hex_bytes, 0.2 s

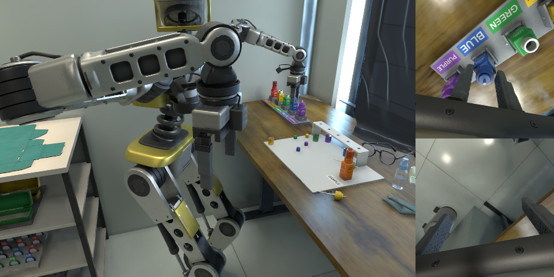R 12 282 471, 0 100 0, 38 0 92, 110. L 395 477 1375, 0 100 0, 59 0 80, 34. Base. Camera 569, -2 44 90, 100 3 0

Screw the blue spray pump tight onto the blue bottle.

8008008008008008000008008008008008017B1B0C800800800
